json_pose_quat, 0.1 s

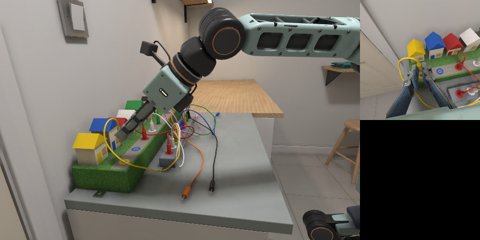R 778 251 140, 74 -8 -67, -1 -99 11, 10. Base. Camera 559 659 303, 21 -93 -31, -98 -21 -5
{"arm": {"position": [0.778, 0.251, 0.140], "rotation": [0.052, 0.912, 0.018, 0.406], "gripper": 0.010}, "base": [0.000, 0.000, 0.000]}

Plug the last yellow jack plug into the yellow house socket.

{"arm": {"position": [0.777, 0.251, 0.118], "rotation": [0.008, 0.922, 0.000, 0.386], "gripper": 0.000}}
